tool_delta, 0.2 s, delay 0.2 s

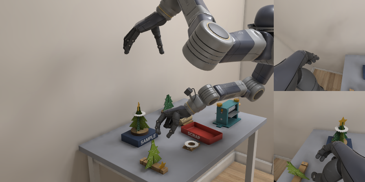R 90 539 1105, -45 77 -46, -72 -1 70, 36, tips 15 21 125, 24 73 126, 6 73 126, -10 40 66, -21 39 60. L 20 181 1021, -7 99 15, 99 8 -6, 96, tips 15 12 123, 21 -106 124, 4 -106 125, -13 -107 122, -28 -104 102. Base. Camera 652, -1 31 95, 100 4 0

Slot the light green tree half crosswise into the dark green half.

R520482521500500500501t500500500i500500500m500500500r500500500l501500499 L500500500500500500500 B500500500
